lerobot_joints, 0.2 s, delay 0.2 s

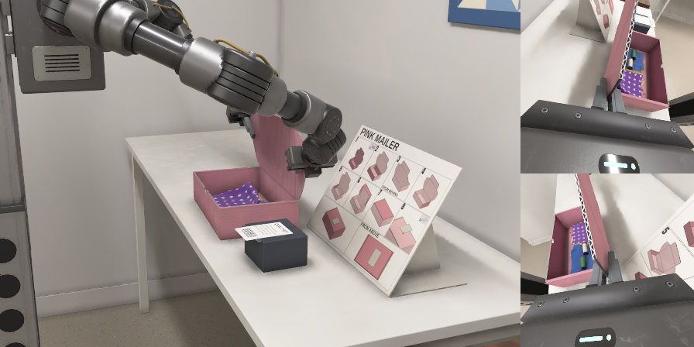R joints 65 45 -92 74 -30 35 42, 587 -209 960, 11 84 -53, 99 -12 2, 6. L joints 81 33 -135 68 14 44 -110, 604 181 959, 3 -85 -53, -100 -3 -2, 5. Torso joints 869. Base. Camera -32 -1623 1412, 33 90 -29, 94 -34 1
{"right_j1.pos": 64.8, "right_j2.pos": 44.6, "right_j3.pos": -91.6, "right_j4.pos": 73.9, "right_j5.pos": -29.7, "right_j6.pos": 35.2, "right_j7.pos": 42.0, "right_grip.pos": 5, "left_j1.pos": 81.2, "left_j2.pos": 33.3, "left_j3.pos": -134.5, "left_j4.pos": 67.5, "left_j5.pos": 13.6, "left_j6.pos": 43.6, "left_j7.pos": -110.3, "left_grip.pos": 4, "t1.pos": 868.6, "forward.pos": 0.0, "left.pos": 0.0, "turn_left.pos": 0.0}

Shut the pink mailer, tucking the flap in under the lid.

{"right_j1.pos": 60.3, "right_j2.pos": 49.5, "right_j3.pos": -88.8, "right_j4.pos": 84.5, "right_j5.pos": -22.0, "right_j6.pos": 23.0, "right_j7.pos": 50.2, "right_grip.pos": 1, "left_j1.pos": 81.8, "left_j2.pos": 37.9, "left_j3.pos": -133.5, "left_j4.pos": 78.4, "left_j5.pos": 13.2, "left_j6.pos": 29.3, "left_j7.pos": -108.5, "left_grip.pos": 7, "t1.pos": 868.4, "forward.pos": 0.0, "left.pos": 0.0, "turn_left.pos": 0.0}
